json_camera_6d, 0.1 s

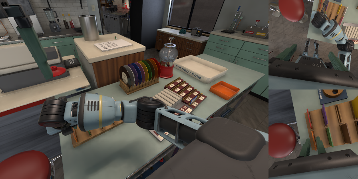R -292 179 527, -21 51 84, 85 -33 42, 22. L -192 -11 157, 0 78 62, 85 -33 42, 110. Base. Head -32 38. Camera 554, 0 -79 -62
{"right": {"position": [-0.292, 0.179, 0.527], "rotation": [-0.482, -0.798, 0.361, 0.850, -0.325, 0.415], "gripper": 0.022}, "left": {"position": [-0.192, -0.011, 0.157], "rotation": [-0.531, -0.527, 0.664, 0.847, -0.328, 0.417], "gripper": 0.110}, "base": [0.000, 0.000, 0.000], "head": [-0.560, 0.667]}

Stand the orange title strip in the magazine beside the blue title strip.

{"right": {"position": [-0.292, 0.185, 0.532], "rotation": [-0.481, -0.799, 0.361, 0.850, -0.325, 0.415], "gripper": 0.022}, "left": {"position": [-0.192, -0.011, 0.157], "rotation": [-0.531, -0.527, 0.664, 0.847, -0.328, 0.417], "gripper": 0.110}, "base": [0.000, 0.000, 0.000], "head": [-0.559, 0.667]}
